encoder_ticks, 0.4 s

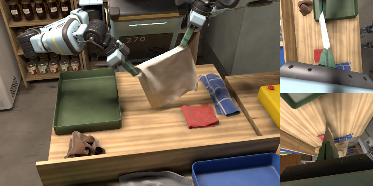R joints 120 49 -70 114 107 -71 -15, 478 -104 203, 10 61 -79, -99 15 -1, 2. L joints 152 35 -91 97 127 -83 137, 470 85 308, 3 -38 -93, -95 29 -14, 2. Torso joints 368. Base. Camera 1396 -199 832, -78 10 -62, 14 99 -1
3411,2605,1248,3342,3269,1242,1872,2,3777,2449,1016,3150,3488,1102,3610,2,368,0,0,2048

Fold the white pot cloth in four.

3507,2540,1238,3284,3333,1106,1858,3,3751,2526,1018,3208,3501,1135,3631,1,369,0,0,2048
